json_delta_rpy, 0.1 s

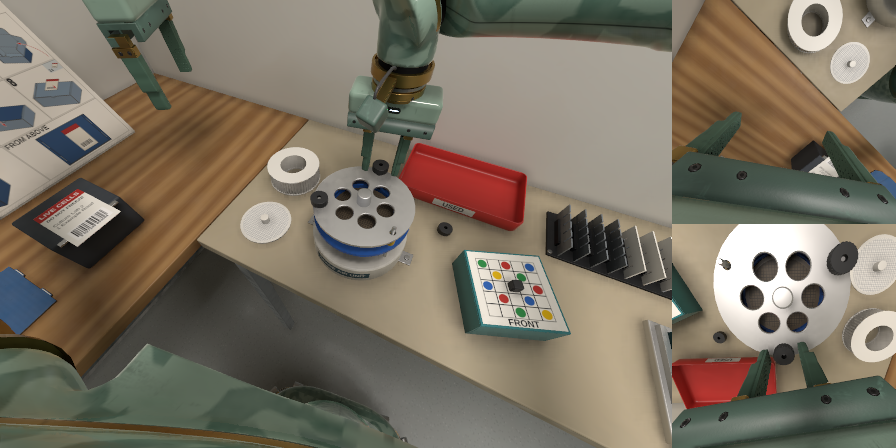R 518 43 132, 0 1 -100, -5 100 1, 37. L 528 403 206, 0 0 -100, -94 -35 0, 110. Base. Head 17 56. Camera 204 21 409, 54 17 -83, 30 -95 0

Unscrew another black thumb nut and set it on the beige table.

{"right": {"position": {"x": 0.9, "y": 0.3, "z": 0.4}, "rotation": {"roll": 0.1, "pitch": 0.1, "yaw": -12.0}}}
